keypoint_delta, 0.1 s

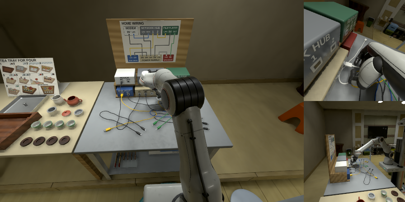R 104 622 729, -1 95 31, 100 0 3, 8, tips 25 46 155, 25 88 157, 9 62 104, -14 58 92, -30 56 82. Base. Head -2 42. Camera 651, 0 67 74, 100 0 0

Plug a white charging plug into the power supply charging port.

R499501500506500499497500499t500502500i500498500m500500502r500499502l500500502 B500500500
